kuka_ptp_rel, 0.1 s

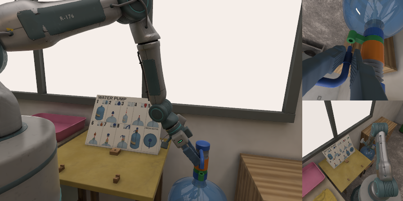R joints 32 60 105 -120 29 156, 509 -416 94, 17 -59 -79, 95 31 -3, 15. Torso joints 328. Base. Camera -159 -501 465, 90 39 -21, 41 -91 3

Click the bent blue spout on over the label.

PTP_REL {A1 0.02, A2 0.76, A3 -0.41, A4 -0.52, A5 0.35, A6 1.38}
GRIP(8.3)
